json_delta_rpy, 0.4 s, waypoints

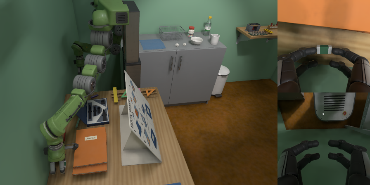R 281 -124 781, 0 0 -100, 0 100 0, 20, tips 18 -18 130, 18 18 131, -18 18 131, -18 -18 131. L 323 782 864, 12 2 -99, -10 100 1, 34, tips 18 25 131, 18 -24 131, -18 -22 130, -18 22 130. Base. Camera 53 1323 1703, -14 -77 -63, -99 16 2

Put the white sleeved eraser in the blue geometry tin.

{"right": {"position": {"x": 0.1, "y": 0.2, "z": 0.0}, "rotation": {"roll": 0.0, "pitch": -0.1, "yaw": 0.0}, "thumb": {"thumb_x": 0.0, "thumb_y": -0.5, "thumb_z": -0.6}, "index": {"index_x": 0.0, "index_y": -0.5, "index_z": 0.2}, "middle": {"middle_x": 0.0, "middle_y": -0.5, "middle_z": 0.2}, "ring": {"ring_x": 0.0, "ring_y": 0.5, "ring_z": 0.1}}, "left": {"position": {"x": 0.0, "y": 0.1, "z": -0.3}, "grip": 0.13, "thumb": {"thumb_x": 0.0, "thumb_y": -5.4, "thumb_z": -2.6}, "index": {"index_x": 0.0, "index_y": 9.2, "index_z": -3.7}, "middle": {"middle_x": 0.0, "middle_y": 7.5, "middle_z": -3.4}, "ring": {"ring_x": 0.0, "ring_y": -7.5, "ring_z": -3.4}}}
